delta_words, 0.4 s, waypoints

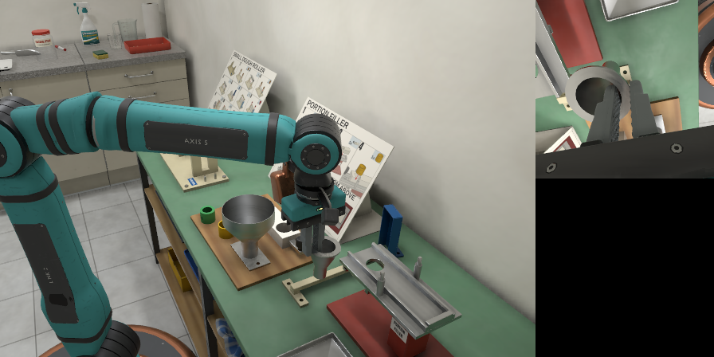R 82 542 666, 2 100 2, -90 3 -44, 12. Camera 755, 0 50 86, 100 1 0

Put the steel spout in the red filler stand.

R right 10 down 31 near 34 tipnear 1 ccw 1 close 12
